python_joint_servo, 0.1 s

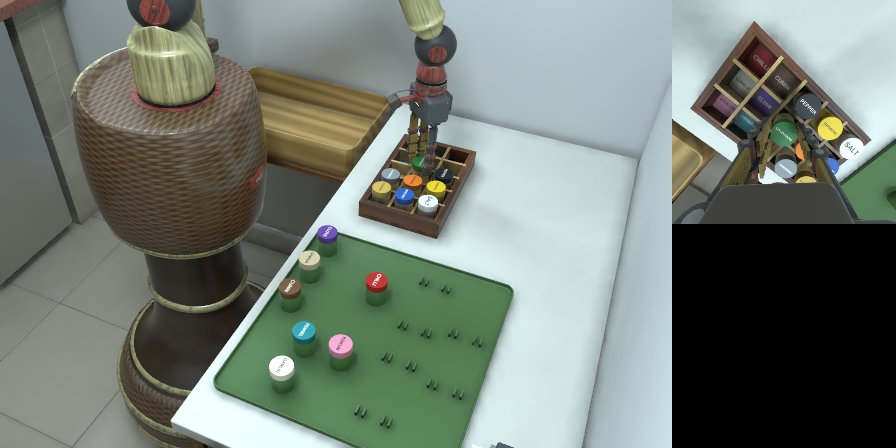R joints -20 24 38 93 0 24 -21, 521 184 823, 0 0 -100, 66 -75 0, 39. Torso joints 262. Camera 763 -1010 1702, -26 70 -66, 94 35 0
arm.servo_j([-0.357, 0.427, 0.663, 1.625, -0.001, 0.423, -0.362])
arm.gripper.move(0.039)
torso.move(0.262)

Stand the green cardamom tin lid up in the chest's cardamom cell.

arm.servo_j([-0.357, 0.447, 0.672, 1.615, 0.000, 0.401, -0.363])
arm.gripper.move(0.036)
